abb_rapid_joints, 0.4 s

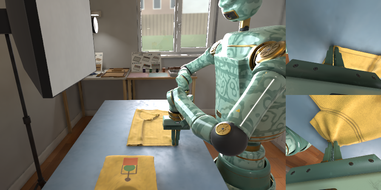R joints 52 53 -77 138 89 -113 59, 298 -192 14, 0 0 -100, 85 -52 0, 4. L joints 55 35 -70 119 96 -123 28, 383 128 14, 1 0 -100, 100 2 1, 5. Torso joints 280. Base. Camera 491 846 461, 4 -95 -30, -100 -3 -2
T_ROB_R: MoveAbsJ [51.9,52.8,-76.7,137.7,89.1,-113.2,59.3], vmax, fine, tool0;
T_ROB_R: g_MoveTo 4.3;
T_ROB_L: MoveAbsJ [54.7,34.7,-69.8,118.6,96.0,-122.8,27.7], vmax, fine, tool0;
T_ROB_L: g_MoveTo 4.7;
Set_torso [280.3];
Set_base [0.0,0.0,0.0];

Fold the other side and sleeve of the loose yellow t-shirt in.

T_ROB_R: MoveAbsJ [54.8,52.0,-77.1,134.9,98.0,-114.7,59.5], vmax, fine, tool0;
T_ROB_R: g_MoveTo 0.0;
T_ROB_L: MoveAbsJ [56.4,34.7,-70.5,117.7,100.8,-123.9,28.2], vmax, fine, tool0;
T_ROB_L: g_MoveTo 6.1;
Set_base [0.1,0.0,0.0];
